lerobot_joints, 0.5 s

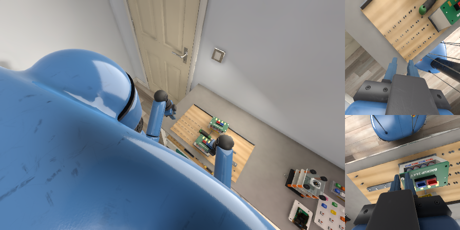R joints -31 -4 111 0 -107 -143, 361 -49 98, 0 0 -100, 10 99 0, 15. L joints 28 -9 124 20 -110 -72, 377 293 155, 20 -26 -95, -78 -62 0, 30. Torso joints 766. Base. Camera 79 43 874, 36 32 -88, 66 -75 0
{"right_j1.pos": -30.7, "right_j2.pos": -4.1, "right_j3.pos": 110.7, "right_j4.pos": -0.2, "right_j5.pos": -106.5, "right_j6.pos": -143.5, "right_grip.pos": 16, "left_j1.pos": 28.0, "left_j2.pos": -8.6, "left_j3.pos": 123.6, "left_j4.pos": 19.9, "left_j5.pos": -110.3, "left_j6.pos": -71.9, "left_grip.pos": 32, "t1.pos": 766.2, "forward.pos": 0.0, "left.pos": 0.0, "turn_left.pos": 0.0}

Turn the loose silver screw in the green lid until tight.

{"right_j1.pos": -30.7, "right_j2.pos": -4.1, "right_j3.pos": 110.7, "right_j4.pos": -0.2, "right_j5.pos": -106.4, "right_j6.pos": -167.0, "right_grip.pos": 0, "left_j1.pos": 28.0, "left_j2.pos": -8.6, "left_j3.pos": 123.6, "left_j4.pos": 19.9, "left_j5.pos": -110.3, "left_j6.pos": -71.9, "left_grip.pos": 32, "t1.pos": 766.2, "forward.pos": 0.0, "left.pos": -0.1, "turn_left.pos": 0.0}
